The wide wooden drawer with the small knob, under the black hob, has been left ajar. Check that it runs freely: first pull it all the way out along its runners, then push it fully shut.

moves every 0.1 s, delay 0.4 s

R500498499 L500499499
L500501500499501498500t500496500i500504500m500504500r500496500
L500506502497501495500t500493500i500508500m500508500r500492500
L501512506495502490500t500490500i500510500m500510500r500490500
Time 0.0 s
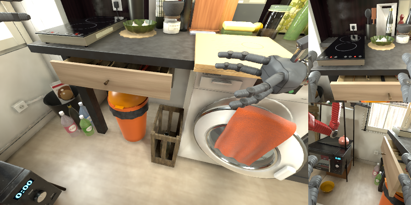C542 R548545326401513510507482598126t518426647i518574647m482574647r482426647e620586256 L405509351519510598598508480126t518574647i518426647m482426647r482574647e367578275

L502518508493504486500t500490500i500510500m500510500r500490500
L503521509491505484500t500492500i500510500m500510500r500490500
L503522509491505485500t500494500i500510500m500510500r500490500
L504522509491505485500t500495500i500511500m500511500r500489500
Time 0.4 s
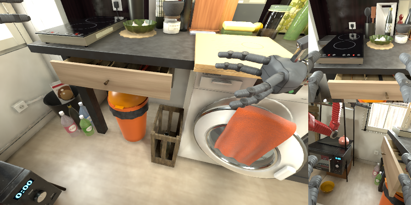C542 R548545326401513510507482598126t518426647i518574647m482574647r482426647e620586257 L406511352520512597598502479120t518568647i518432647m482432647r482568647e367579276

L505523509491506484500t500494500i500511500m500511500r500489500
L505522509491506484500t500493500i500511500m500511500r500489500
L506522509492506484500t500492500i500511500m500511500r500489500
L507523509491506484500t500492500i500511500m500511500r500489500
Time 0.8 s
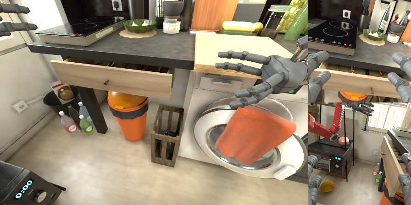C542 R548545326401513510507482598126t518426647i518574647m482574647r482426647e620586257 L407521356530518594594478474096t518557647i518445647m482445647r482555647e371585276

L508524508491506485500t500492500i500511500m500511500r500489500
L508523508491506485500t500491500i500512500m500512500r500488500
L509523508491506485500t500491500i500511500m500511500r500489500
L510525508490506485500t500491500i500505500m500505500r500495500
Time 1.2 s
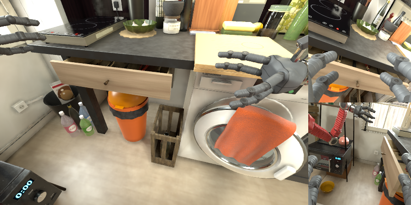C542 R548545326401513510507482598126t518426647i518574647m482574647r482426647e620586257 L410531360543521588583453470074t518548647i518459647m482459647r482541647e377593277

L511526508490507485500t500490500i500504500m500504500r500496500
L512528508490507485500t500495500
L513529508491507486500t500494500
L515531508490507486500t500497499i500504499m500504499r500496499
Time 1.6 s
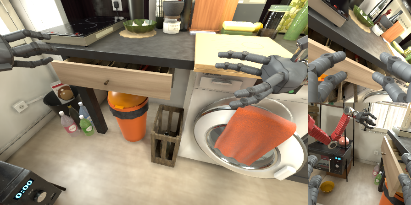C542 R548545326401513510507482598126t518426647i518574647m482574647r482426647e620586256 L414541363555522580568432471049t518537647i518472647m482472647r482528647e383599277

L517535509489507486500t500491498i500512497m500512497r500488497
L519538509489507488500t500499500i500500499m500500499r500500499
L521541509489507489500t500500501i500496501m500496501r500504501
L521539507490506491500t500502501e521514497
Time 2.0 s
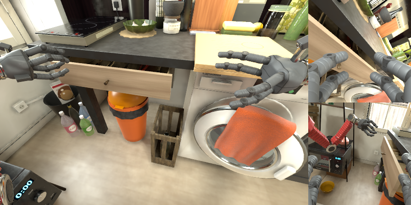C542 R548545326401513510507482598126t518426647i518574647m482574647r482426647e620586257 L420554367568519571549416476038t518529647i518474647m482474647r482526647e390606276

L519535506492505494500
L515527504494504496500
L511520503496502498500
L506511501498501499500
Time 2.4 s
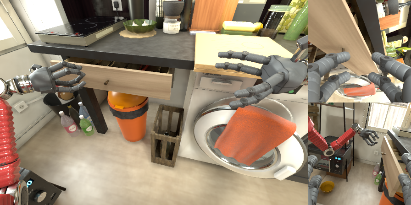C542 R548545326401513510507482598126t518426647i518574647m482574647r482426647e620586256 L429571371578517560531406487034t518526647i518476646m482476646r482524646e397612274

hold
L500499499
hold
hold
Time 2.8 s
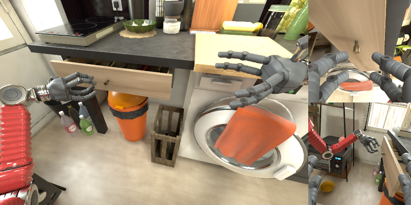C542 R548545326401513510507482598126t518426647i518574647m482574647r482426647e620586256 L435582372582517555525403493035t518526647i518475647m482475647r482525647e403616273

hold
hold
L500496499
hold
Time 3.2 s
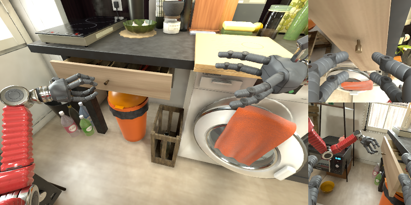C542 R549545326401513510507482598126t518426647i518574647m482574647r482426647e620586256 L435583372582518555525403494035t518526647i518475647m482475647r482525647e404616273

hold
hold
L505501502t500497500i500502500m500502500r500497500
L511503505t500494500i500505500m500505500r500495500
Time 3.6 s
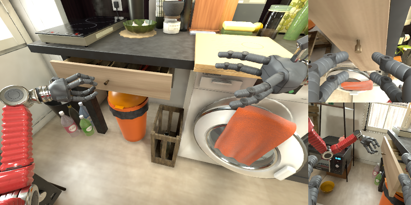C542 R548545326401513510507482598126t518426647i518574647m482574647r482426647e620586256 L435582372582518555525403494035t518526647i518475647m482475647r482525647e404616273

L516505508i500505500m500505500r500495500
L518505510t500493498i500511497m500511497r500489497
L518505510t500499500i500501500m500501500r500499500
L515503509i500499500m500499500
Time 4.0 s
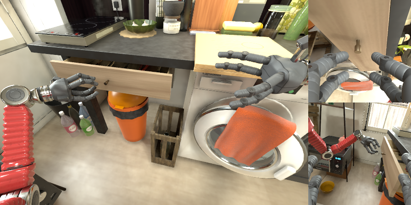C542 R548545326401513510507482598126t518426647i518574647m482574647r482426647e620586257 L437583373582518555525403494033t518524647i518476647m482476647r482524647e404616273

L512502507i500497501m500497501
L509501505
L505499502
hold
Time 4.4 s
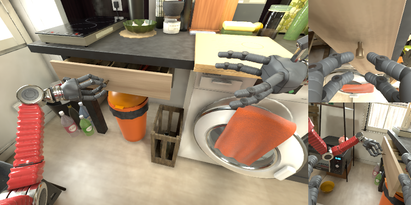C542 R548545326401513510507482598126t518426647i518574647m482574647r482426647e620586256 L444585377582518555525403493020t518519646i518482646m482482646r482517646e408617275

hold
hold
Lt500498500i500501500m500501500r500498500
Lt500495500i500504500m500504500r500495500
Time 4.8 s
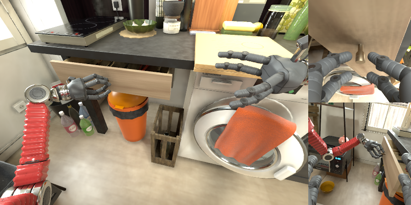C542 R548545326401513510507482598126t518426647i518574647m482574647r482426647e620586256 L447586379582518555525403493023t518520647i518480646m482480646r482520647e410617277

Lt500495500r500495500
L500499500t500495500i500504500m500504500r500495500
Lt500495500i500504500m500504500r500495500
Lt500499500i500504500m500504500r500495500
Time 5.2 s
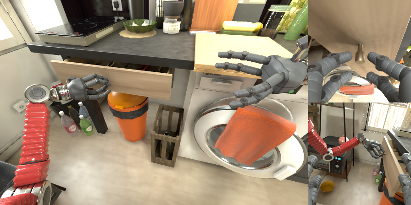C542 R549545326401513510507482598126t518426647i518574647m482574647r482426647e620586256 L447586379582518555525403493022t518519647i518481646m482481646r482519647e410617277

Lt500500499i500505500m500504500r500495500
Li500499500m500505500r500494500
Li500499500r500494500
Lm500505500r500495500
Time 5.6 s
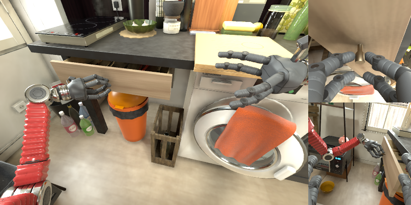C542 R548545326401513510507482598126t518426647i518574647m482574647r482426647e620586256 L447586379582517555525403493013t518514647i518485646m482485646r482514647e410617277

Lm500505500
Li500501500m500503500
Lt500489496i500516494m500514493r500484492
Lt500479490i500530484m500527483r500470481
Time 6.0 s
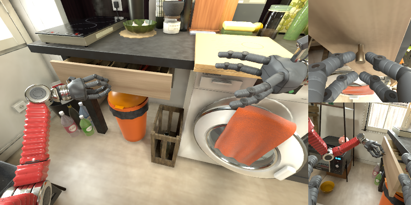C542 R548545326401513510507482598126t518426647i518574647m482574647r482426647e620586256 L447586379582518555525403493014t518515647i518485647m482491646r482506647e410617277

L499498498t500473485i500537476m500536474r500462472
L497498491m500535475r500464473
L495498483t500473485m500535475r500463473
L492498471i500536476
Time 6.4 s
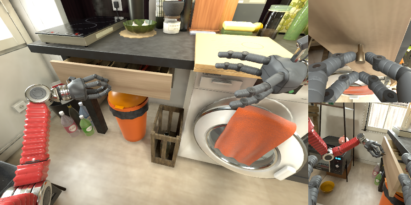C542 R548545326401513510507482598126t518426647i518574647m482574647r482426647e620586256 L447586379582518555525403493010t518514646i518488646m482494646r482504647e410617277

L490498463
L488498457e496510466
L487498454e498509464
L487498454
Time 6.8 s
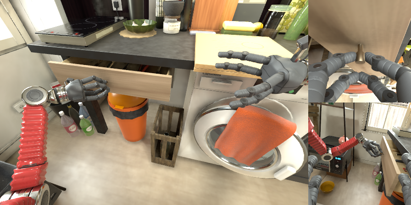C542 R548545326401513510507482598126t518426647i518574647m482574647r482426647e620586256 L446586375582518555525403494008t519513646i518488646m482494646r482503646e409618274

R499499499 L487498454
L487499454
L487498454
L487498453e503503461
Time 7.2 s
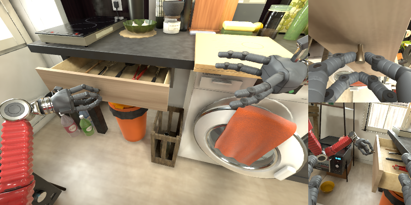C542 R548545326401513510507482598126t518426647i518574647m482574647r482426647e620586256 L442586358582518555525403494008t519512646i518488646m482494646r482503646e407622261

L487498453e506502461
L488499454e506500462
L488498455e506498461
L488498455e508497463
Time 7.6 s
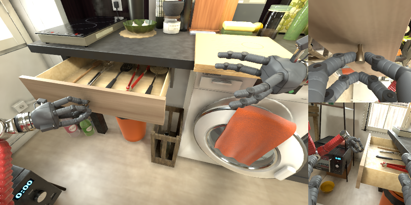C542 R548545326401513510507482598126t518426647i518574647m482574647r482426647e620586256 L437586339582518555525403494008t519512646i518488646m482494646r482503646e407624245

L488498458e509496465
L490498465e508496471
L492499474e506496478
L494499481e505497484
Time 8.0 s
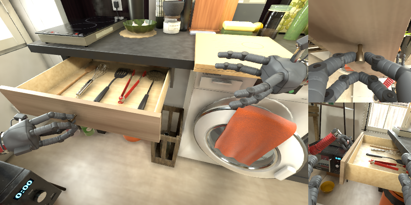C542 R548545326401513510507482598126t518426647i518574647m482574647r482426647e620586256 L433586321582518555525403494008t519512646i518488646m482494646r482503646e409624229

L495498486e503498489
L496498490e502498493
R500498499 L497498493
hold
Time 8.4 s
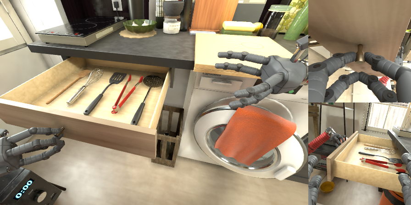C542 R548545326401513510507482598126t518426647i518574647m482574647r482426647e620586257 L429586308582518555525403494008t518512646i518488646m482494646r482503646e412622217

hold
L500498504
L502498514
L505499528
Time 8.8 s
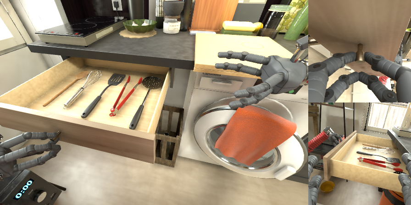C542 R548545326401513510507483598126t518426647i518574647m482574647r482426647e620586256 L429586305582518555525403494008t519512646i518488646m482494646r482503646e413622214

L509499540e491506534
L510498547e491506541
L511498550e491504543
L511499550e492502543
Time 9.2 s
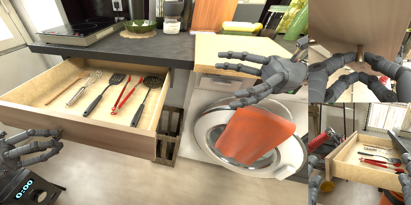C542 R548545326401513510507482598126t518426647i518574647m482574647r482426647e620586257 L429586309582518554525403494008t518512646i518488646m482494646r482503646e412622216

L511499551e494500544
L511498551e496498544
L511498550e498496543
L511499551e499495543
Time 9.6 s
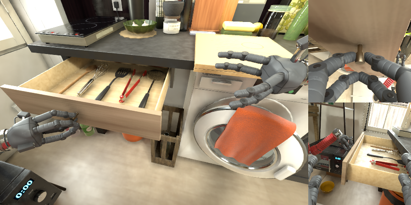C542 R548545326401513510507482598126t518426647i518574647m482574647r482426647e620586257 L434586328582518554525403493008t518512646i518488646m482494646r482503646e409624232

L511499551e501494542
L512499551e503492543
L511499550e505490541
L511498551e507488541
